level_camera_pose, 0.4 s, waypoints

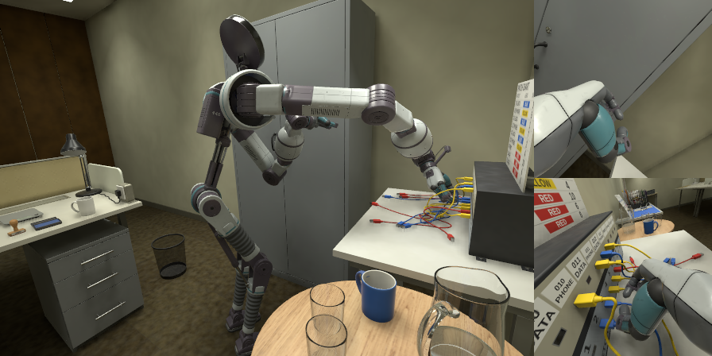R 752 406 1024, 52 73 -44, -71 9 -70, 6, tips 23 40 133, 26 79 135, 9 54 87. L 351 93 1361, 94 34 -2, -2 0 -100, 7, tips 24 -39 133, 27 -78 135, 9 -54 93. Base. Camera 1251, -2 24 97, 100 7 0
R688601506552573456429509430006t500500500i500500500m500500500 L588523590594534498498500400007t500500500i500500500m500500500 B500500500

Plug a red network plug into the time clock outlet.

R675578515555571456431509428008t502499500i499500500m500500506
